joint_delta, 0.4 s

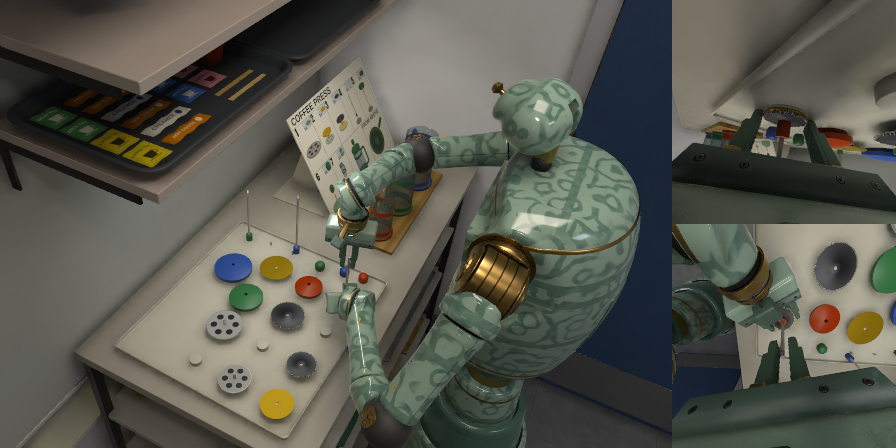R joints 73 -1 -77 91 114 -129 -154, 383 75 158, 0 0 -100, 96 30 0, 14. L joints 20 41 -53 118 50 -54 14, 380 72 22, 38 -60 -71, 84 54 1, 58. Torso joints 393. Base. Camera 5 1010 1165, 30 -68 -66, -89 -46 6

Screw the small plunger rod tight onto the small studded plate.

R501501498504497500502486 L500500500500500500500497 B500500500
